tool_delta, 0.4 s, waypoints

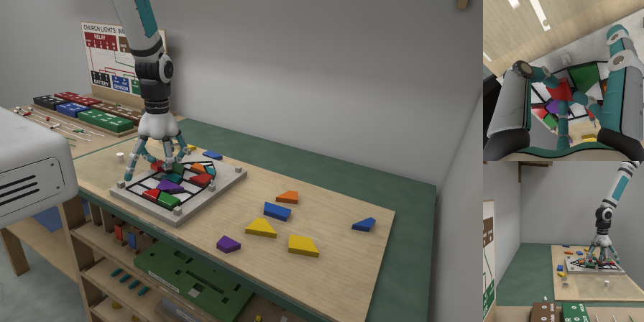R -196 373 716, 1 100 -1, 94 -1 -35, 34, tips 0 -26 132, 95 -31 142, 14 19 133, -15 20 133, -96 -31 141. Base. Camera 438, 2 44 90, 100 -5 0

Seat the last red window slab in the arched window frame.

R502499507501500500485t500502498i501500500m497499499r503496497l500500500 B500500500
